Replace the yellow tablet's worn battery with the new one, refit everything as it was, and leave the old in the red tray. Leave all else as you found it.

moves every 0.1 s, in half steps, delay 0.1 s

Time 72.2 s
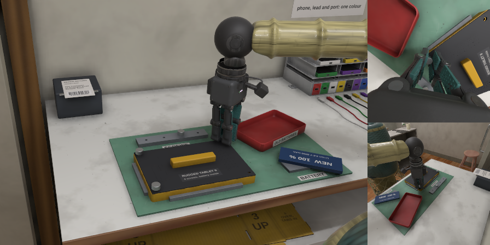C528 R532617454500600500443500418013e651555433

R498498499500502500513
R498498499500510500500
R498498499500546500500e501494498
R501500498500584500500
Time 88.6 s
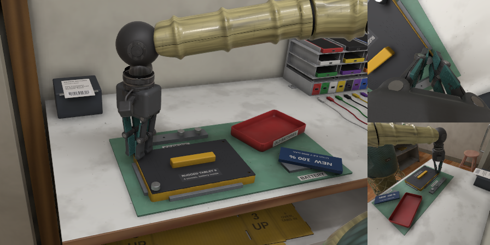C528 R484617436500600500406500535013e602542433

R498498499500396500500e503538516
R499498497500396500500
R498498499499396502500e502534513
R498498499500396500500
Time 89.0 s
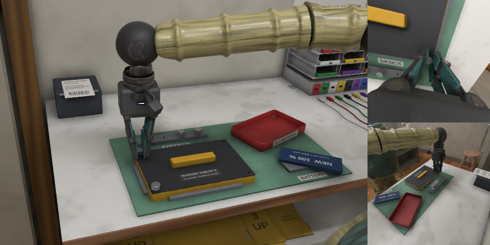C528 R484617436500600500410500457013e603550436

R498498499500396500500e501532511
R499498497499416502500
R498498499499458502500
hold
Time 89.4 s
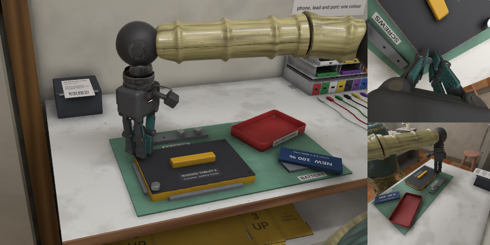C528 R484617437500600500456500410013e604555438

hold
R499498497500502500511
R499498497500510500500
R498500499500546500500e499492497
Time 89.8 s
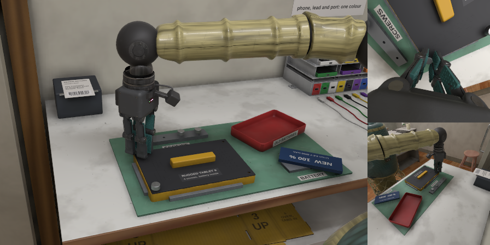C528 R484617436500600500456500410022e603554438

R498500499500584500500
R500500500498600499500e499474491
R501500498500602500500
R500500500500604500500e497470489
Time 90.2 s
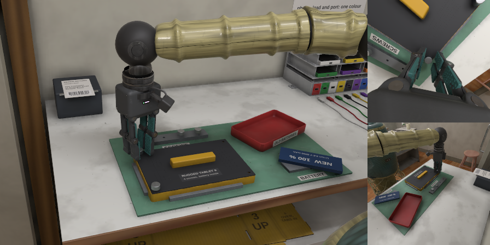C528 R484617436500600500412500453024e603548436

R500498500500604500500
R500500500500604500500e496468486
R501500498500604500500
R501500498500602500500e495466484
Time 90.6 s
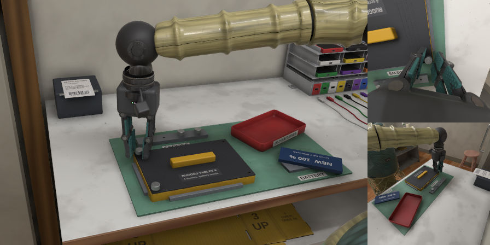C528 R484617436500600500405500531024e602541433

R500498500500602500500
R500498500498604499500e490462480
R500498500500604500500e490464480
R498500499500604500500
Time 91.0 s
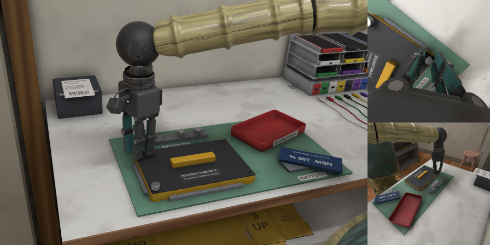C528 R484617436500600500455500589024e600533428

R500500500500606500500e485458474
R500498500501608498500
R500500500500608500500e483456469
R500498500500608500500
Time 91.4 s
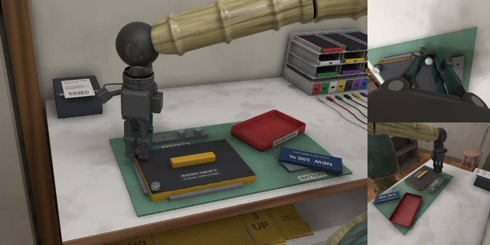C528 R484617436500600500535500594024e597523422

R500500500500608500500e478454463
R500498500500608500500
R501500498500608500500e474454458
R500498500500610500500
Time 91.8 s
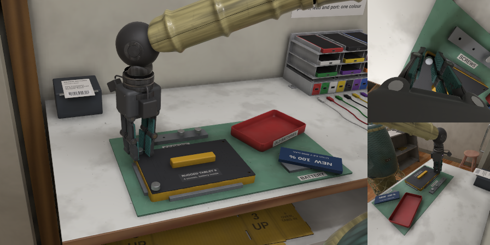C528 R484617436500600500593500537024e591512413

R500500500500608500500e465456453
R500498500500608500500
R500498500500608500500e461458445
R500498500500588500483
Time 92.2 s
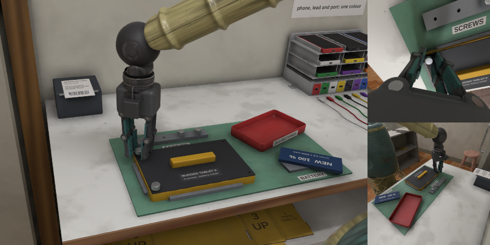C528 R484617436500600500590500456024e583502401

R500500500500544500500
R500500500500490500500
R500500500500436500500e527526538
R500500500500402500500
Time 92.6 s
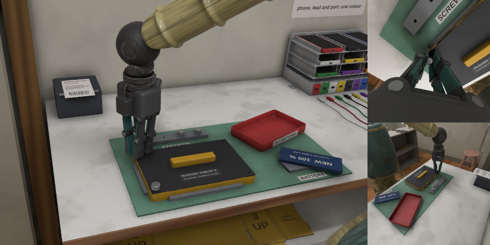C528 R484617436500600500581500441013e583503402

R500500500500390500500e542546558
R498500499500390500500
R498500499497390501500e537552554
R498500499497390501500e535554553
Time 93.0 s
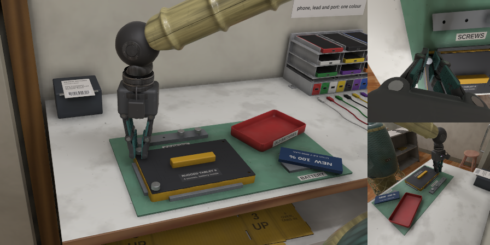C528 R484617436500600500598500519013e591512413

R498500499499390502500e531554548
R498500499499390502500
R498500499499390502500e525552540
R498500499499392502500
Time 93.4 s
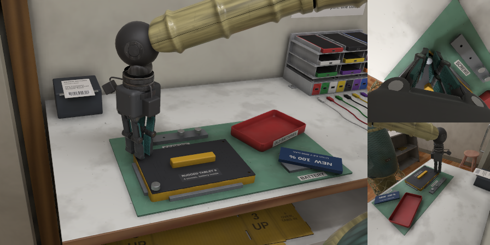C528 R484617436500600500551500586013e597523422

R498500499499392502500e519550533
R498500499499392502500
R498498499499394502500e515548530
R498498499500394500500
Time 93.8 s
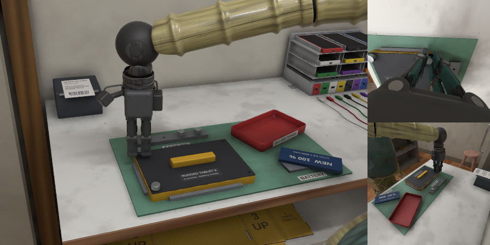C528 R484617436500600500471500596013e600533429

R498500499498396499500e509544524
R498498499499396502500
R498498499499396502500e508542520
R498498499500396500500
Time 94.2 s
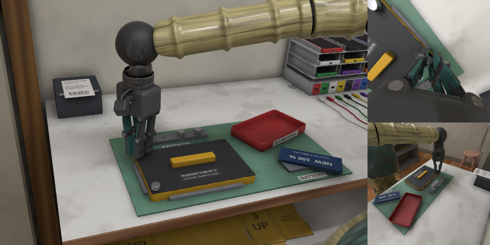C528 R484617436500600500411500546013e602542433

R498498499499396502500e505538516
R498498499499396502500
R498498499499396502500e504534514
R498498499500398500500e504536514
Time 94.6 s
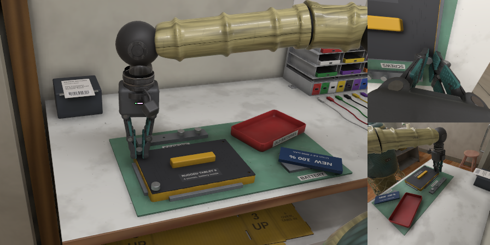C528 R484617436500600500405500468013e603549436

R498498499499398502500
R498498499499398502500e503530509
R498498499500432500500
R498498499500474500500
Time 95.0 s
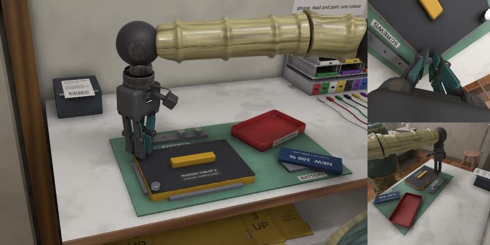C528 R484617436500600500452500412013e603555438

hold
hold
R498498499500502500511
R498498499500510500500
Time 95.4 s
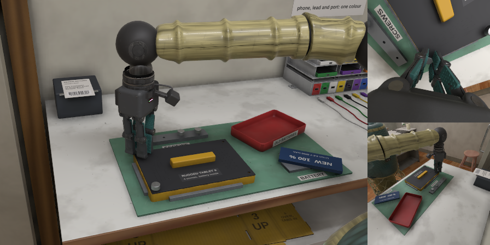C528 R484617436500600500457500410013e603555438

R499498497500546500500e499490497
R499500497500584500500
R500500500500600500500e499474491
R500500500500604500500
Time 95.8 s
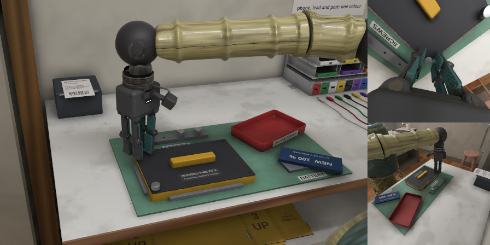C528 R484617436500600500423500437024e603551437

R500500500500604500500e499472489
R501498498500602500500
R500500500500602500500e496466486
R500498500500604500500
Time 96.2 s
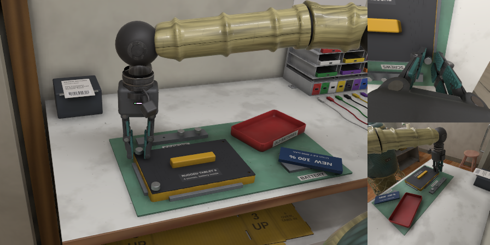C528 R484617436500600500401500511024e602544434

R500500500500604500500e495466484
R501498498500604500500
R500500500498604499500e492464480
R498498499500602500500e494464481
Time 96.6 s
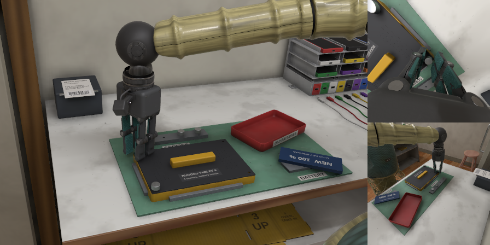C528 R484617436500600500439500579024e601536430

R500500500500604500500
R502498501500606500500e487458475
R500498500500608500500
R500500500500608500500e482456471
